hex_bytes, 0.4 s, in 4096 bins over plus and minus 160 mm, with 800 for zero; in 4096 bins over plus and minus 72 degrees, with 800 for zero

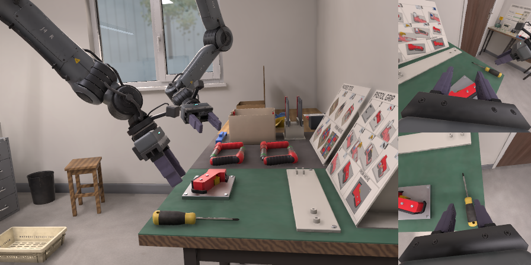R -68 236 771, 51 86 -5, -9 0 -100, 44. L 20 163 1036, 38 34 -86, -91 0 -40, 52. Base. Camera 350, -1 17 99, 100 6 0

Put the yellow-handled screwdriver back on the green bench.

7F17FF6177F98D77FC88480080080080080080071B800800800
